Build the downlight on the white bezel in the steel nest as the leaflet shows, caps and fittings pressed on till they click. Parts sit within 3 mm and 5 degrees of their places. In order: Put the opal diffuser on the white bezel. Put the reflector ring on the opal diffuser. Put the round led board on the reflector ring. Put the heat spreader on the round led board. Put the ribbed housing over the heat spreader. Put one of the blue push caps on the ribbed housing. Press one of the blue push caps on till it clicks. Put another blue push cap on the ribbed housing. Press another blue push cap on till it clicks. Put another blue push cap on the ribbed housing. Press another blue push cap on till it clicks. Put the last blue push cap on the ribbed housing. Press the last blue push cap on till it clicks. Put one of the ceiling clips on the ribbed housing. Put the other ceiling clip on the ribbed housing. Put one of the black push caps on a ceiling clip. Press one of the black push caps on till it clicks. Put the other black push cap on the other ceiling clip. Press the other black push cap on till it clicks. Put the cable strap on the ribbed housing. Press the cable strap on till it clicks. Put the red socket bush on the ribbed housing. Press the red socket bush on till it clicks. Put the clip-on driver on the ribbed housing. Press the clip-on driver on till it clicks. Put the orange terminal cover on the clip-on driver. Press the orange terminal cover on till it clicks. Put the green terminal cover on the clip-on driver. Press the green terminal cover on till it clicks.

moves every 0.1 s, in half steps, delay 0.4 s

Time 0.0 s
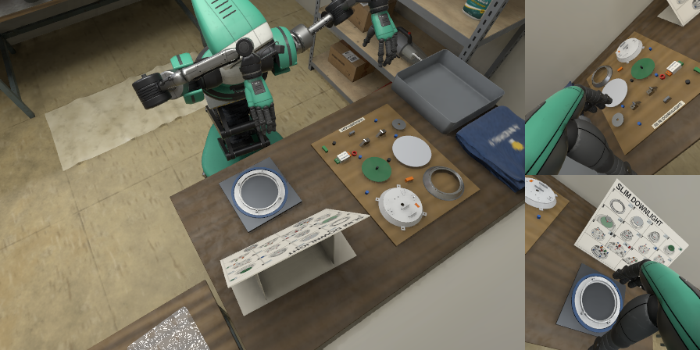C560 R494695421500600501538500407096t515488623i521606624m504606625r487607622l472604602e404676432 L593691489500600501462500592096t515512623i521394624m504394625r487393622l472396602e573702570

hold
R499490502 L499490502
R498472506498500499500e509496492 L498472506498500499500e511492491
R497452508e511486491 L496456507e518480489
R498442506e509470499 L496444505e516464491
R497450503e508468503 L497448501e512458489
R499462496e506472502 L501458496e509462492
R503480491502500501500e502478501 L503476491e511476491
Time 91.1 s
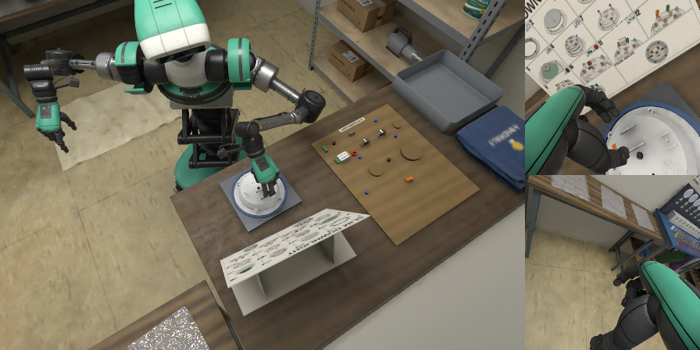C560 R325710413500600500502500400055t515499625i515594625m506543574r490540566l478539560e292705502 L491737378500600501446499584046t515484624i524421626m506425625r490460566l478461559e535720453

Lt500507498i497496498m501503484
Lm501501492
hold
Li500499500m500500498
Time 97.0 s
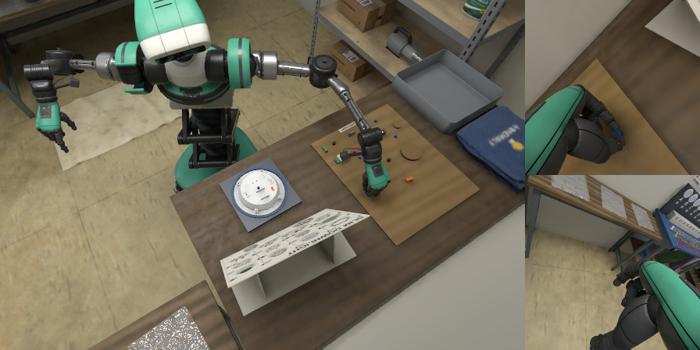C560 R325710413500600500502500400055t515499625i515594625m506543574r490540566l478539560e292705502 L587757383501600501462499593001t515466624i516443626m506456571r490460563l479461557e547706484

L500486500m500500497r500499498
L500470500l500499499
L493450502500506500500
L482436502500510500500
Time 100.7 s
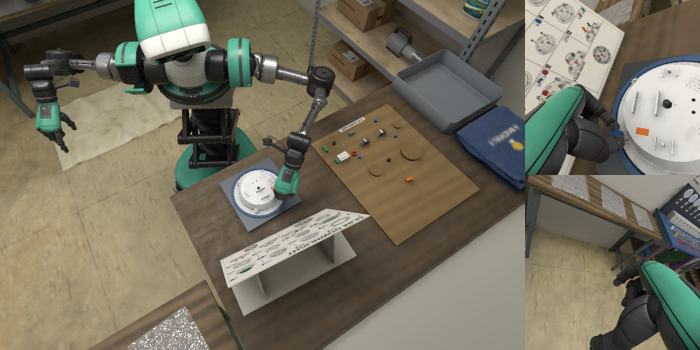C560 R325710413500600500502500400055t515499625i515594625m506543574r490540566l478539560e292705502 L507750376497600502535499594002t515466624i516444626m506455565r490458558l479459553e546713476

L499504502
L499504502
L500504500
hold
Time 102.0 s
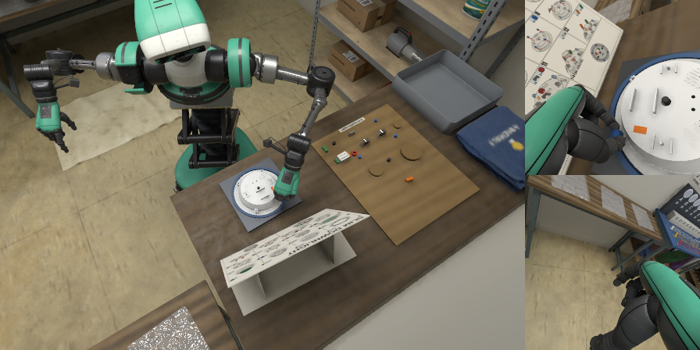C560 R325710413500600500502500400055t515499625i515594625m506543574r490540566l478539560e292705502 L507752376497600502535499594003t515468625i516443626m506455565r490458558l479459553e546713476

Lt500503500i499494499r500500504l500501502
Lt500501500m500502505r500501503l500502505
Lt500499500m500501504r500500502
L500494500r500500502l501501504
L500486500m500500502r500500502l501500502
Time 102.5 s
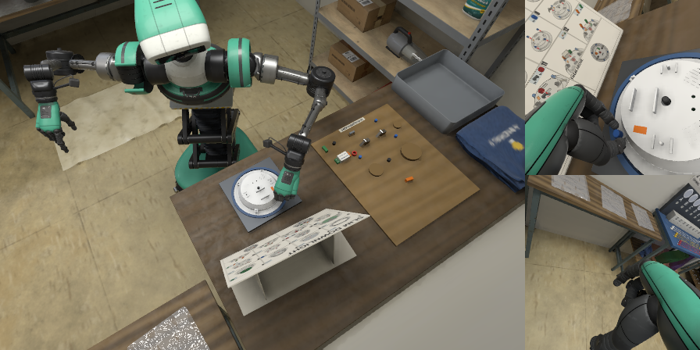C560 R325710413500600500502500400055t515499625i515594625m506543574r490540566l478539560e292705502 L507752376497600502535499594010t515472625i515438626m506455566r490459559l478459553e546713476

L499480502499500497500m500500502r500500502l501500502
L497480501496500492500m500500502r500500502
L502484507496500492500m500500502r500500502
L507490515m500500502
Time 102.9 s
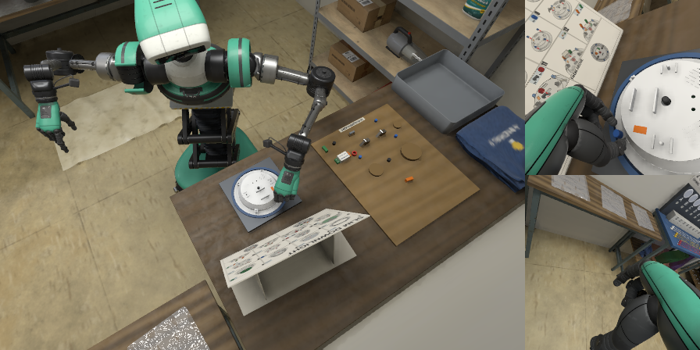C560 R325710413500600500502500400055t515499625i515594625m506543574r490540566l478539560e292705502 L507751376497600502535499594011t515471625i515435625m506456570r490459562l479461558e546713476

L511496523m500500502
L511500523m500500502r500501501
L509504518
L506506508
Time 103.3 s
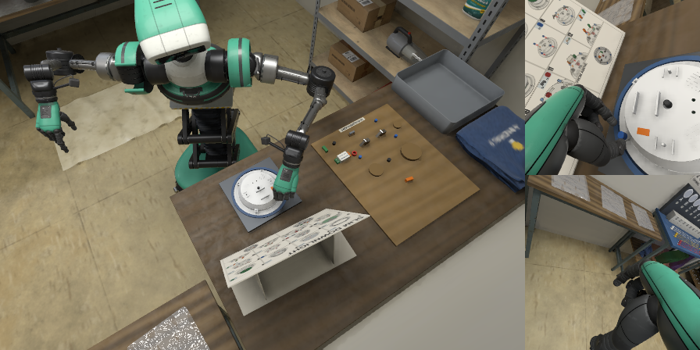C560 R325710413500600500502500400055t515499625i515594625m506543574r490540566l478539560e292705502 L507748377501600500535500594011t515471625i515435625m507457572r490459565l479461560e546711478

L501510503
L500514500
L500514500
L499518502
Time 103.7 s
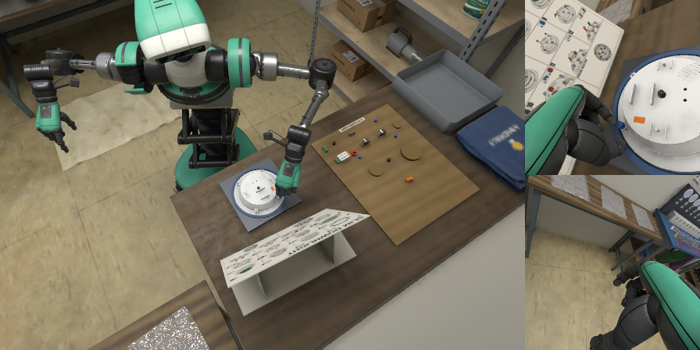C560 R325710413500600500502500400055t515499625i515594625m506543574r490540566l478539560e292705502 L510748381501600500535500594011t515471625i515435625m507457574r490460566l479461560e547707482

L501518503
L502518501i500499501
hold
hold
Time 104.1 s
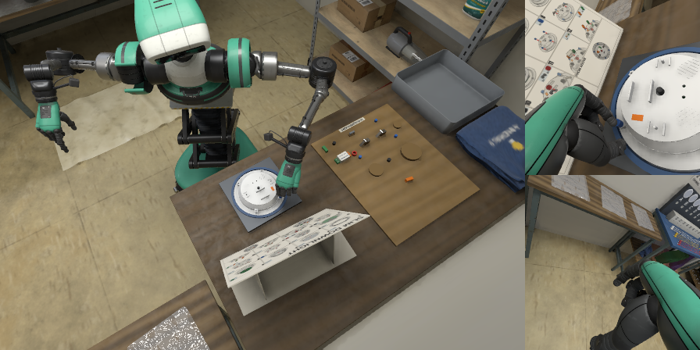C560 R325710413500600500502500400055t515499625i515594625m506543574r490540566l478539560e292705502 L509749381501600499535501594010t515471625i515436625m507457574r490460566l479461560e547707482

hold
L501504503i500497501
L504488506
L516468510
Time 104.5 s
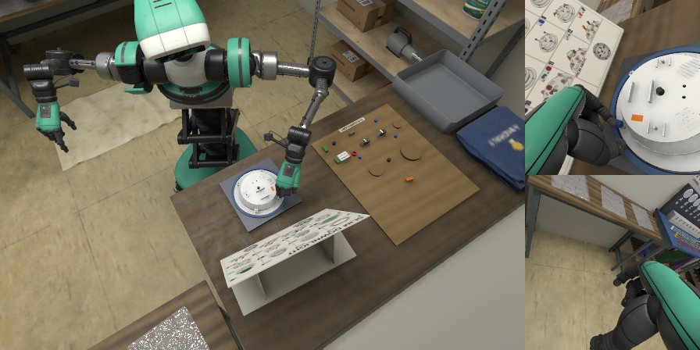C560 R325710413500600500502500400055t515499625i515594625m506543574r490540566l478539560e292705502 L509750381501600498535501594010t515471625i515437625m507457574r490460566l479461560e547707482

L532450517t500501500
L559452533
L579466546502502501500e500440561
L593482551
L597490550
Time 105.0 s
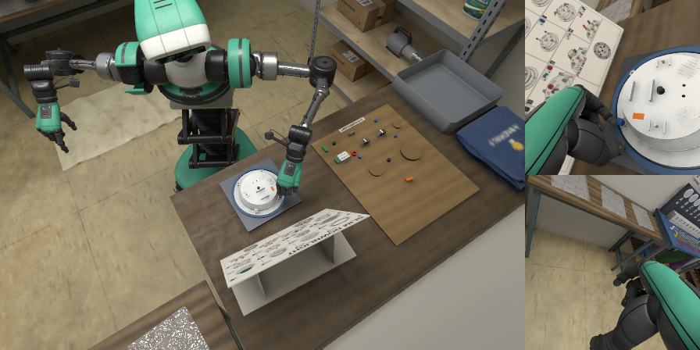C560 R325710412500600500502500400055t515499625i515594625m506543574r490540566l478539560e292705502 L512746382501600500535500594011t515471625i515434626m507457574r490460566l479461560e548704485

L597498550
L597496550500502500500
L597496550
L597494550
